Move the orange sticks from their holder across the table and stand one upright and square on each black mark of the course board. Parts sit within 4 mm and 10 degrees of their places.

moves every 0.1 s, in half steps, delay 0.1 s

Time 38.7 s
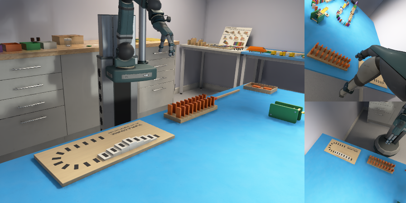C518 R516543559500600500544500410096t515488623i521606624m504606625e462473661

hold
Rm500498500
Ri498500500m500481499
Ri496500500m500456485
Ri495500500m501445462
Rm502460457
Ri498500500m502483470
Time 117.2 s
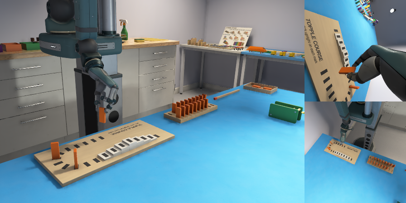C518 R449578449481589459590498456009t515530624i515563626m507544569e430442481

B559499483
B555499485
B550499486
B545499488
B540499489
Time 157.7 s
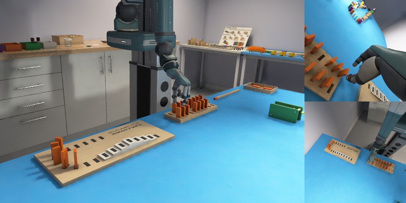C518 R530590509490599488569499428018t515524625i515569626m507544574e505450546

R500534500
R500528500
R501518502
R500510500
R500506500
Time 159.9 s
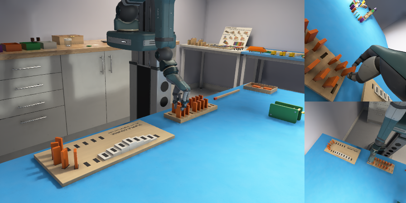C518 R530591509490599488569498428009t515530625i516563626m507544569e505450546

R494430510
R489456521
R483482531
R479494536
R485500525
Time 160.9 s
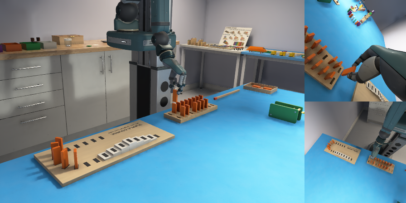C518 R526578516490599488569498428009t515530625i516563626m507544569e500439553

B512500500
B521500500
B530500500
B538500500
B546500500
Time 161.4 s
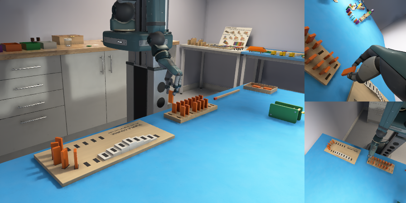C518 R516578508490599488569498428009t515530625i516563626m507544569e491439545

B552500500
B558500500
B563500500
B567500500
B570500500
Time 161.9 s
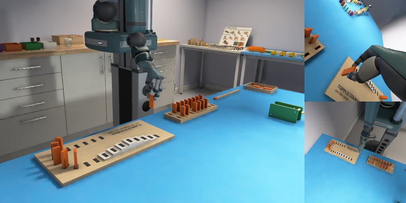C518 R493578488490599488569498428009t515530625i516563626m507544569e467439525

B572500500
B573500500
B572500500
B570500500
B567500500
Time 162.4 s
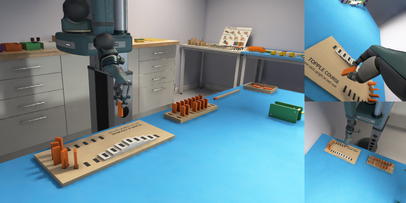C518 R466578466490599488569498428009t515530625i516563626m507544569e438439501

B564500500
B559500500
B553500499
B547500499
B540500500
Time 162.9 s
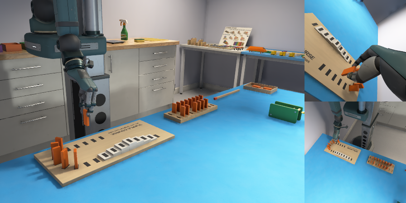C518 R442578446490599488569498428009t515530625i516563626m507544569e415439482

B532500500
B522500500
Rt501504499i500496499m500500499 B513500500
B506500500
hold
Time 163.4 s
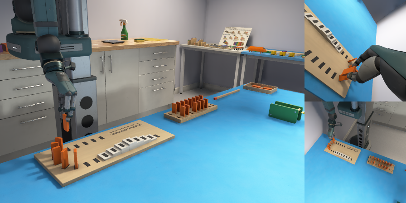C518 R432578437490599488569498428009t515530625i515563626m507544569e407439475

hold
R500502500
R501518502501498502500
R503536501
R503556501
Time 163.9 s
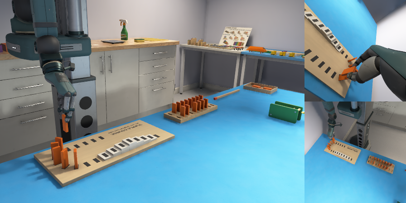C518 R432581437489599488569499428009t516530625i515563626m507544568e409442472

R501568502
R501556502
R500536500
R500520500500500500500
R500512500
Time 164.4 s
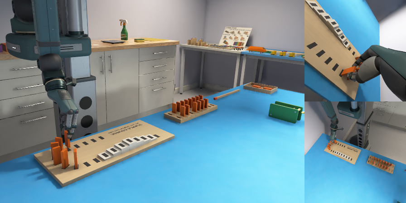C518 R433594437489599489570499428009t516530625i515563626m507544568e413454466

hold
hold
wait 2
Rt500502499i500498499
Rt501500500i500499500
Rt500498500i500502500
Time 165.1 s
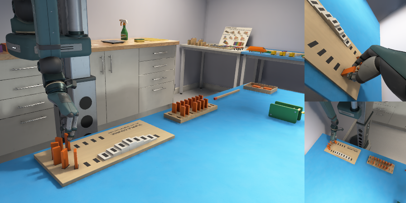C518 R433595437489599489570499428010t516529624i515564625m507544568e413454465

Rt500496500i500504500
Rt500494500i500506500m500500502
Rt500496500
Ri500502500
Rm499500502
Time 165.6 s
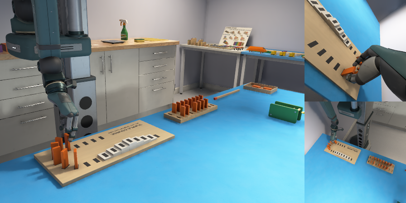C518 R433595437489599489570499428018t516524625i515569626m507544570e413454465

R498492501
R498478501t500501500m500500502
R501468497m500500502
R503464489502502499500m500500502
R506472475502506496500m500500502
R509486460504512495500t499500500
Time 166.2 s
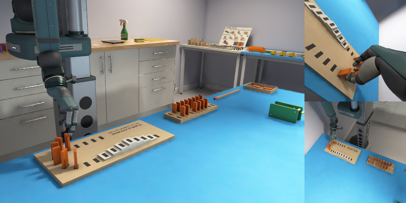C518 R433588436489599489569499427017t516525625i515569626m506544573e411448469

R510496454503512493500
R512500458501510495500
R508500470502508496500
hold
hold
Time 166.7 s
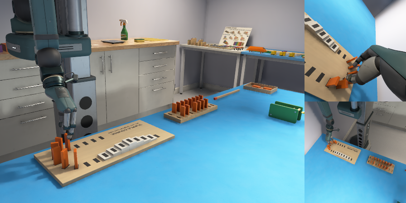C518 R436588426493599493562499421017t515525625i515569626m506544574e409449467

hold
B498500500
B492500501
B483500502
B474500503
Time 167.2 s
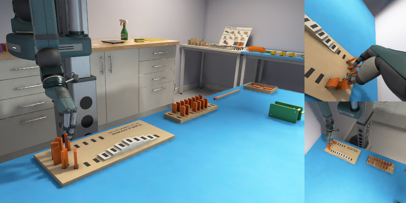C518 R437588428493599493562499421017t515525625i515569626m506544574e412449469

B465500504
B457500505
B450500506
B444500507
B438499508
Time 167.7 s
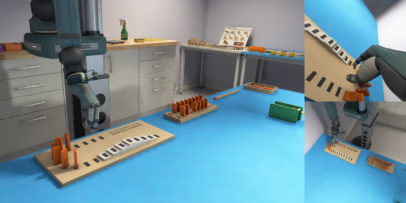C518 R458588445493599493563499423017t515525625i515569626m506544574e431449485

B433499509
B430499507
B429500506
B428499507
B428499509
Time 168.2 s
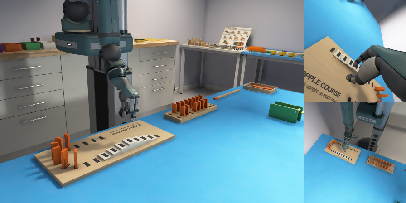C518 R489588471493599493566499424017t515525625i515569626m506544574e460449510

B430499508
B433500506
R499498498499500498500 B438500506
B442500507
R500500500 B448499507
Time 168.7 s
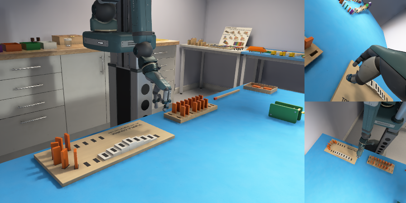C518 R517587496494599492567498426017t515525625i515569626m506544574e487449535

B456500506
B464500503
B472500503
B481500503
B490500501
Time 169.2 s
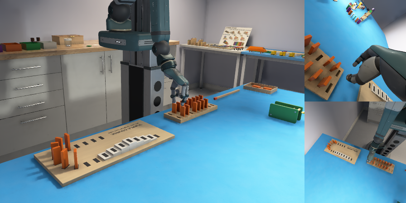C518 R530587509494599492568498427017t515525625i515569626m506544574e501449548

hold
hold
hold
hold
R505500504
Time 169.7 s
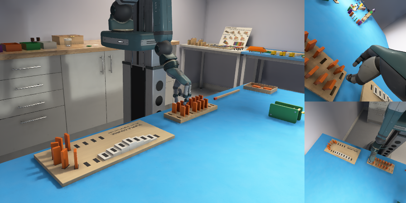C518 R531587510494599492569498427017t515525625i515569626m506544574e501449548

R508500509502500499500
R515500517503500498500
R518502519
R513516511501498497500
R505532504
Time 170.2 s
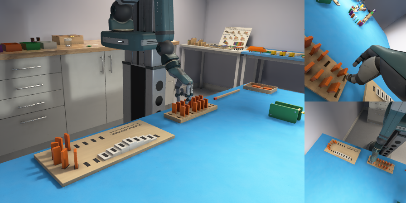C518 R534588514495600493569498428017t515525625i515569626m506544574e504450549

R501536502500500500500
R500530500
R500520500
R500510500
R500504500
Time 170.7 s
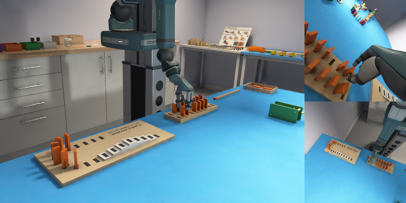C518 R535596514496600493569498428017t515525625i515569626m506544574e506456547

hold
hold
Rt500505500i500494500
hold
Rt500505500i500494500
Rt500505500i500494500
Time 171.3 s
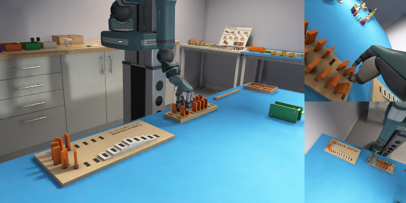C518 R535596514496600493569498428010t515529625i515564626m506544574e506456546

Rt500501500i500498500
Rt501504499i501495499m500500498
Ri501496498m500500497
Rt501507498i501493498m500500497
Rt500506499m500500497
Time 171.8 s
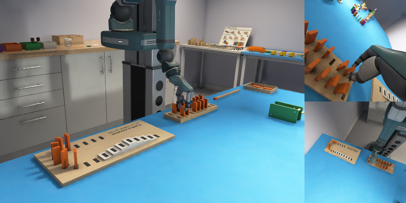C518 R535596514496600493569498428009t515529625i516563626m506544572e506456546

hold
hold
R501486502m500500498
R501466502
R500436500
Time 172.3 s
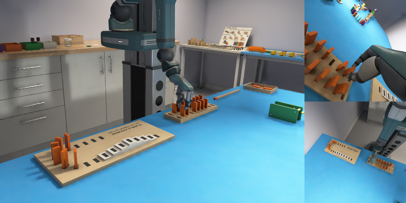C518 R535591514496600493569498428009t515529625i516562626m507544568e505453548

R500418500
R504430495
R511458487
R520482474
R526494466
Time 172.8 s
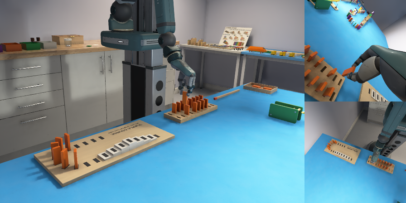C518 R537578511496600493569498428009t515529625i516562626m507544568e500442554

R526498466
R523500472
R513500483
hold
hold
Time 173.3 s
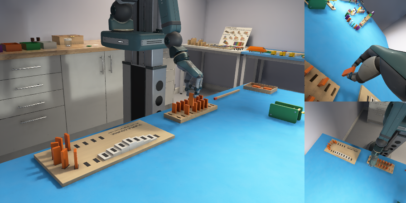C518 R542578505496600493569498428009t515529625i516562626m507544568e501444553

hold
B502500500
B507500500
B516500500
B525500500
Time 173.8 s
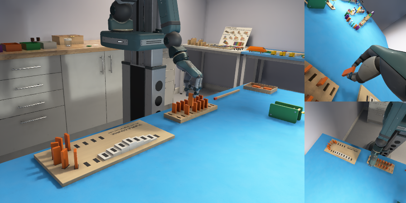C518 R540578503495600493569498428009t515529625i516562626m507544568e499444551

B533500500
B540500500
B547500500
B554500500
B560500500
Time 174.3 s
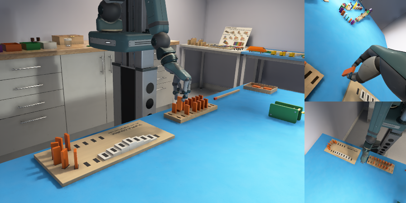C518 R522578485496600493569498428009t515529625i516562626m507544568e483444535

B564500500
B567500501
B571500501
B573500500
Ri500495499 B573500500
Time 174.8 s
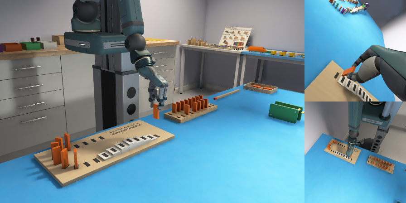C518 R496578459496600493569498428009t515529625i516562626m507544568e458444509

B573500500
B571500501
B569500500
B565500500
B561500500
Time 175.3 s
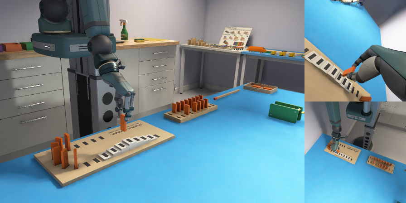C518 R471578433496600493569498428009t515529625i515562626m507544568e432444483

B555500500
B550500500
B543500500
B535500501
B526500501
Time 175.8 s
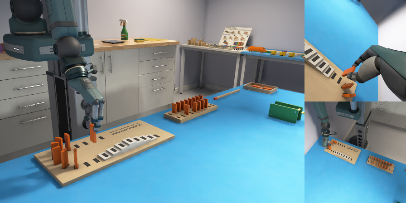C518 R455578417496600493569498428009t515529625i515562626m507544568e415444465

B519500500
B510500500
hold
hold
hold
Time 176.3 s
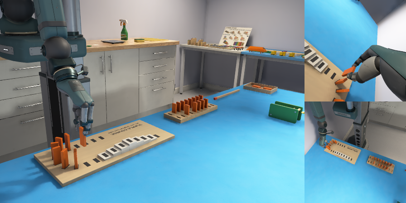C518 R452578414496600493569498428009t515529625i515562626m507544568e412444462

hold
hold
hold
R504516507500500500500
R506536510502498499500
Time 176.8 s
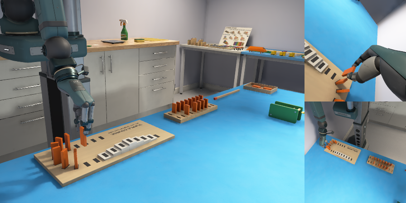C518 R453581415496600494570498428009t515529625i515562626m507544568e412445461

R507558508
R504568502
R500556500
R497536499
R498518501
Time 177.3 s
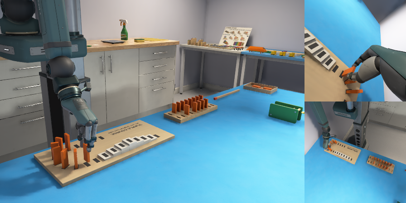C518 R453594415496600494570499428009t515529625i515563626m507544568e417456456

R500512500
hold
R500500500500500500500
hold
hold
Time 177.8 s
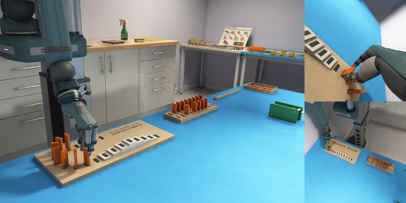C518 R453595415496600494570499428009t515529625i515562626m507544568e418457456

Rt500505499i501496499
Rt500502500i500499500
Rt500499500i500501500
Rt500497500i499503500
Rt500495500i499505500
Rt500494499i500507499m500500502
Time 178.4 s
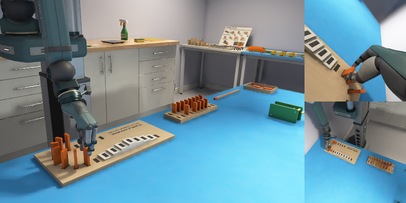C518 R453595415496600494570499428013t515526625i515566626m507544568e418457456

Rt500497499i500504499m500499503
Rm500499504
R500498500t500501500m500499503
R498486501m500500502
R498472501m500501502
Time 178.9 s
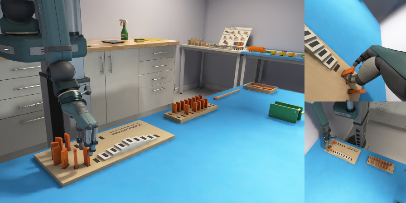C518 R453594415496600494570499428017t515524624i515570625m507543573e417457456

R495468508
R491472517
R487484529502502499500
R482494536501502497500
R480500537501502497500
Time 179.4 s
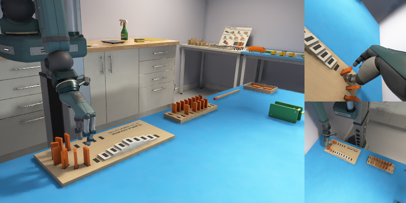C518 R450588422497600494569498428018t515524624i515570625m507544574e415450459

R484500533
R491500520
hold
hold
hold
B498500500
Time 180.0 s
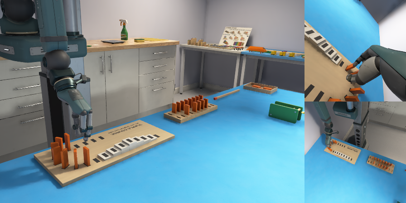C518 R448588425498600495569498428018t515524624i515570625m507544574e415450460

B493500500
B485500500
B476500500
B467500500
B460500499
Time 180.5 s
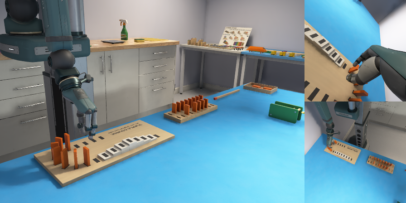C518 R453588430498600495569498428018t515524624i515570625m507544574e422450467

B453500499
B447500499
B441500500
B437500500
B433500499
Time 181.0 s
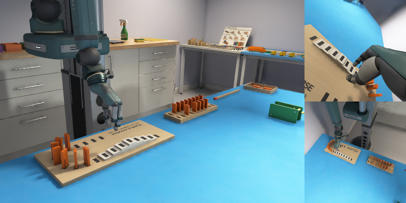C518 R472588450498600495569498428018t515524624i515570625m507544574e442450487

B430500499
B427500499
B426500499
B427500499
B428500499
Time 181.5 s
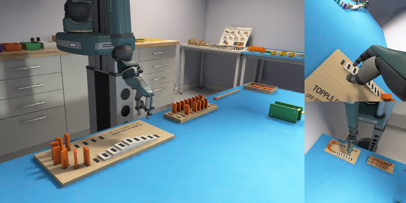C518 R499588476498600495569498427018t515524624i515570625m507544574e469450514

B430500500
B433500500
B437500500
B441500499
B447500499
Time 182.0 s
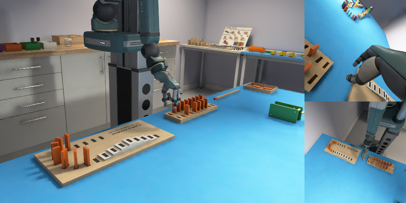C518 R523588501498600495569498427018t515524624i515570625m507544574e493450538

B453500499
B460500500
B468500500
B476500500
B485500500
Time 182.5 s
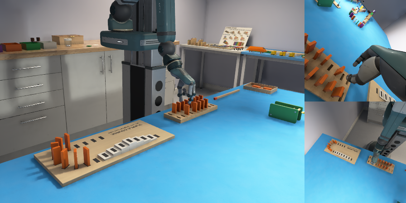C518 R539588517497600495568498427018t515524624i515570625m507544574e507450552

B493500500
hold
hold
hold
hold
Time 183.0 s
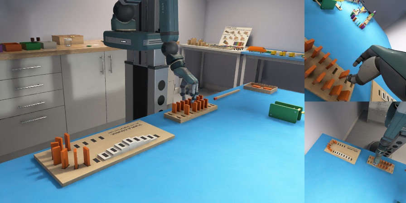C518 R540588519498600495568498427018t515524624i515570625m507544574e508450554

R497514499
R495530499
R497534499
R500528500
R498518501
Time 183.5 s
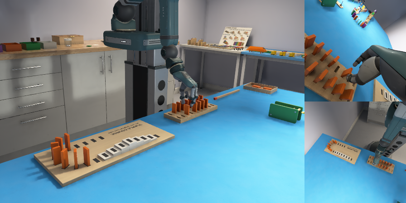C518 R540594518497600495568498427018t515524624i515570625m507544574e510455551

R498510501
R500506500
hold
hold
Rt500505500i500495500
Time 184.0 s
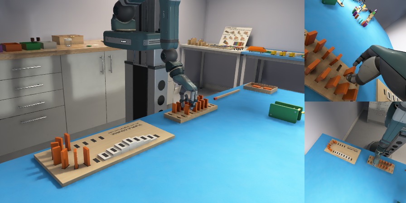C518 R540596519497600495568498427018t515524624i515570625m507544574e510457550

hold
Rt500505500i500495500
Rt500504500i500495500
Rt500504500i500495500
Rt500501500i500499500
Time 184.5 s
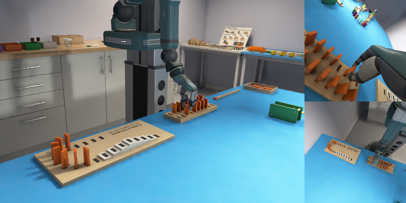C518 R540596519497600495568498427009t515530625i515564626m507544574e510456550

Rt501503499i501497499m500500498
Rm500500497
Rt501506499i501494499m500500497
Rt500506499m500500497
Ri500495499m500500497
R500496500
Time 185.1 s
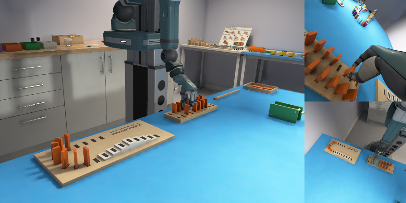C518 R540596519497600495568498427008t515530625i515563626m507544570e510456550

R500484500
R500468500
R498438501
R500418500
R506430494
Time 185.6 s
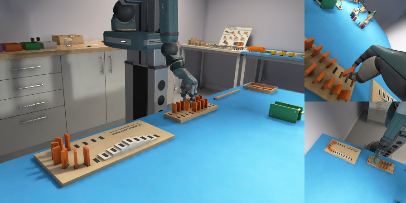C518 R540584518498600494568498427008t515530625i515563626m507544569e506446555

R512458488501498502500
R522482475
R531494465
R531498465
R526500473
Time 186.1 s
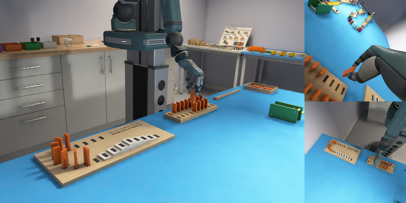C518 R546578512497600495569499428008t515530625i515563626m507544569e505443557

R514500485
hold
R500498500
hold
hold
B504500500
